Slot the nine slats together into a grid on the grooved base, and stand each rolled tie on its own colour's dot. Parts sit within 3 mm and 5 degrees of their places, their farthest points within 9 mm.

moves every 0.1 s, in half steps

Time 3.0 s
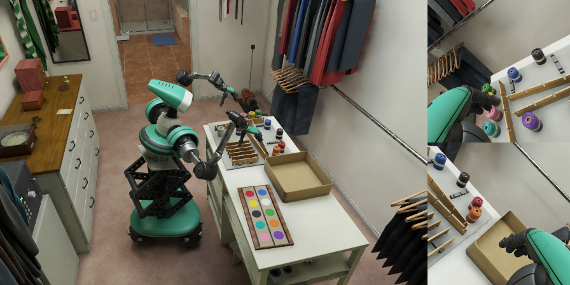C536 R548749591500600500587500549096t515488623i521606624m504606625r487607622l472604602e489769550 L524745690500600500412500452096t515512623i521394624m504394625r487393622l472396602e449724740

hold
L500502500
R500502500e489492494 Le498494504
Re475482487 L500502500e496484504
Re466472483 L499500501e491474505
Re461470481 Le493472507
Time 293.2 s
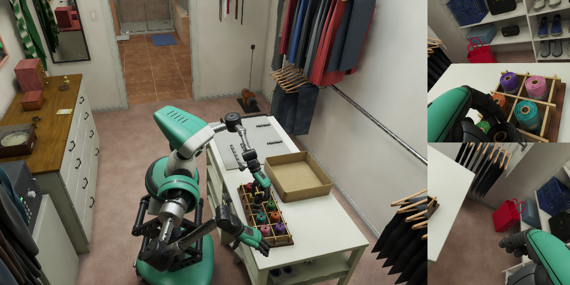C536 R534749422500600500600500499096t515488623i521606624m504606625r487607622l472604602e446756417 L556784517486597481419500559036t515480625i523430625m507429625r490460565l479461558e528742625

L499516501
L499512501
hold
L500502500
hold
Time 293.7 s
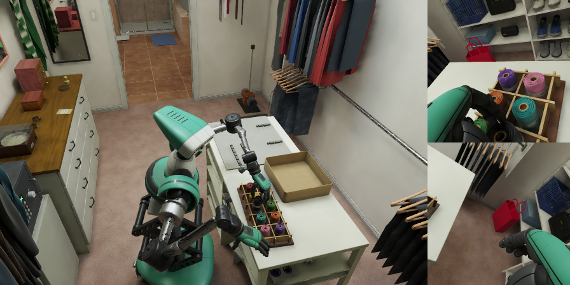C536 R534749422500600500600500499096t515488623i521606624m504606625r487607622l472604602e446756417 L556787517486597480419501559036t515480625i523430625m507429625r490460565l479461558e528743626

hold
L500504500504500499500
L501510499507500496500
L501520499
L500528500e501504499
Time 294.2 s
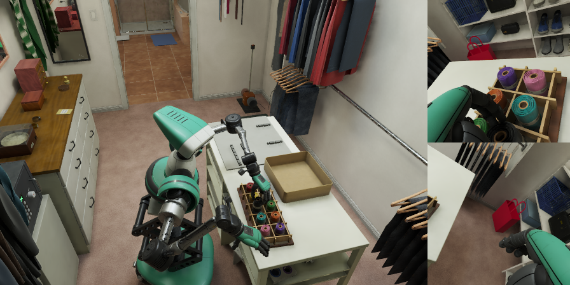C536 R534749421500600500600500499096t515488623i521606624m504606625r487607622l472604602e446756417 L557789517488598483419500559036t515480625i523430625m507429625r490460565l479461558e529743624

L499534501
L499534501
L500532500
L500524500
L500516500
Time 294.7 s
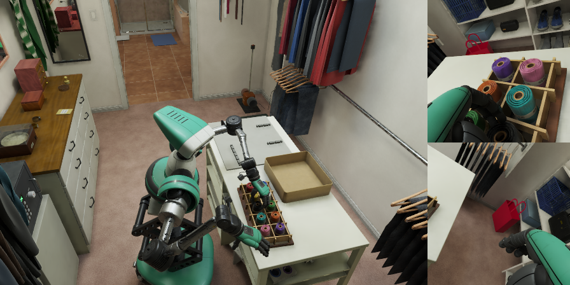C536 R534749422500600500600500499096t515488623i521606624m504606625r487607622l472604602e446756417 L557797517488598483419500559036t515480625i523430625m507429625r490460565l479461558e529746624

L499510501
hold
hold
hold
Lt500500499i501499501m500500501
Lt500504500i501494501m500494501r500500501l500500501
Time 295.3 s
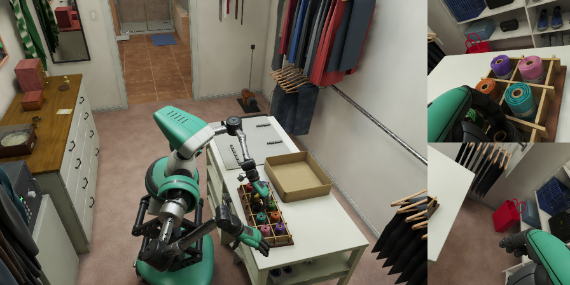C536 R534749422500600500600500499096t515488623i521606624m504606625r487607622l472604602e446756417 L556799517488598483419500559036t515480624i523430625m507429625r490460565l479461558e530747624

Lt500509500i500488500m500489500
Lt500509500i500488499m500488499
hold
hold
Li500499500
hold
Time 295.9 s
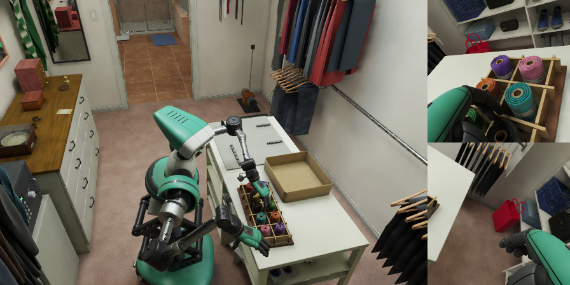C536 R534749422500600500600500499096t515488623i521606624m504606625r487607622l472604602e446756417 L556799517488598483419500559060t515490624i524416625m507416625r490460566l478461559e530747624

hold
hold
L500482500
L500460500
L498430507501496499500e491460505
L498410518503492497500
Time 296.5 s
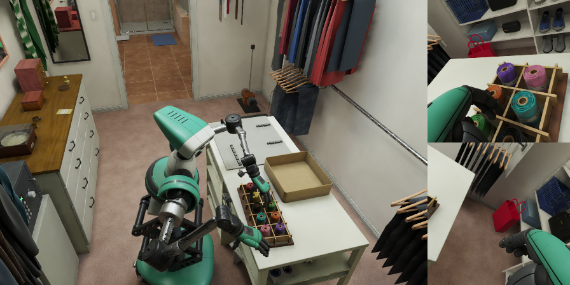C536 R534749422500600500600500499096t515488623i521606624m504606625r487607622l472604602e446756417 L556789518489598483418500557060t515490624i524416625m507416625r490460566l478461559e529743625

L492404542503490497500
L486414566504486499500
L484436590504484499500
L483458604504484499500e447484579
L481478611504484499500
